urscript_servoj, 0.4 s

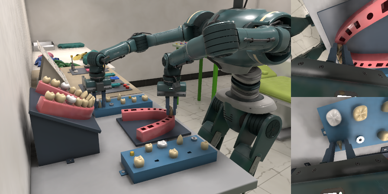R joints 77 30 -84 64 -100 84 -56, 581 -215 51, 1 0 -100, -100 0 -1, 28. L joints 96 19 -112 115 -93 69 -24, 343 29 67, 0 -1 -100, 87 -49 0, 15. Torso joints 430. Base. Camera 799 886 469, -35 -88 -33, -92 38 -2
servoj([1.3388, 0.5187, -1.4717, 1.1155, -1.7509, 1.4634, -0.9791]) # right
rq_move(190) # right
servoj([1.6825, 0.3309, -1.9556, 2.0031, -1.6206, 1.2027, -0.4213]) # left
rq_move(220) # left
set_torso([0.430])
set_base([0.000, 0.000, 0.0000])

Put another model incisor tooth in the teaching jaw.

rq_move(231) # right
servoj([1.6811, 0.3285, -1.9538, 1.9954, -1.6098, 1.2072, -0.4296]) # left
rq_move(181) # left
set_base([0.000, 0.000, -0.0001])
